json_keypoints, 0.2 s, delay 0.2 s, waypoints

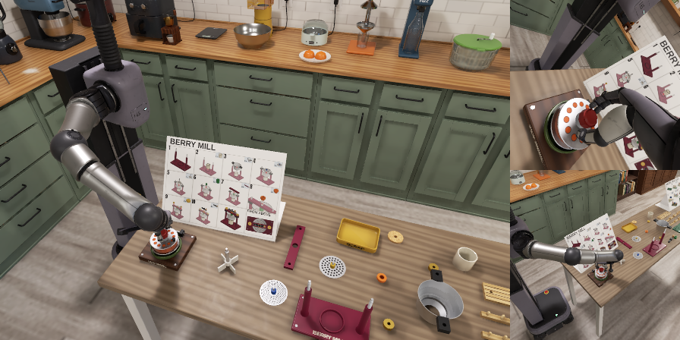R 455 -330 93, 0 -1 -100, -50 87 -1, 40, tips 13 13 104, 20 65 105, 5 65 105, -8 34 55. Base. Camera 1037 -806 921, -36 68 -64, 89 46 -1
{"arm": {"points": [455.3, -328.9, 213.2, 470.4, -355.8, 93.4, 440.4, -303.7, 93.0], "thumb": [13.0, 12.7, 104.3], "index": [19.8, 65.4, 105.1], "middle": [5.2, 65.4, 105.1], "ring": [-8.3, 33.9, 55.1]}, "base": [0.0, 0.0, 0.000]}

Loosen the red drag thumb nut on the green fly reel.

{"arm": {"points": [454.4, -329.9, 213.7, 439.7, -357.8, 94.0, 467.4, -303.2, 93.5], "thumb": [12.9, 12.8, 104.3], "index": [19.8, 65.5, 105.1], "middle": [5.2, 65.4, 105.0], "ring": [-8.3, 34.0, 54.4]}, "base": [-0.4, 0.3, 0.000]}
